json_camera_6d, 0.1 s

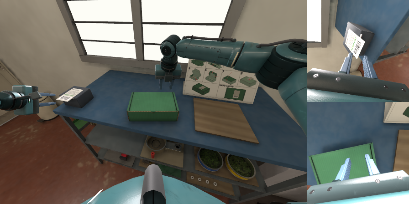R 65 -80 547, 1 57 82, 100 -2 0, 40. L -492 -13 505, 3 -6 100, -3 100 6, 30. Base. Head 0 40. Camera 1248, 0 -77 -64
{"right": {"position": [0.065, -0.080, 0.547], "rotation": [-0.016, -0.823, 0.568, 1.000, -0.016, 0.004], "gripper": 0.040}, "left": {"position": [-0.492, -0.013, 0.505], "rotation": [0.999, 0.031, -0.032, -0.029, 0.998, 0.061], "gripper": 0.030}, "base": [0.000, 0.000, 0.000], "head": [-0.001, 0.700]}

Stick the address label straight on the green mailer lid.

{"right": {"position": [0.065, -0.080, 0.547], "rotation": [-0.016, -0.823, 0.568, 1.000, -0.016, 0.004], "gripper": 0.040}, "left": {"position": [-0.492, -0.008, 0.509], "rotation": [0.998, -0.043, 0.055, 0.035, 0.990, 0.139], "gripper": 0.030}, "base": [0.000, 0.000, 0.000], "head": [-0.001, 0.700]}
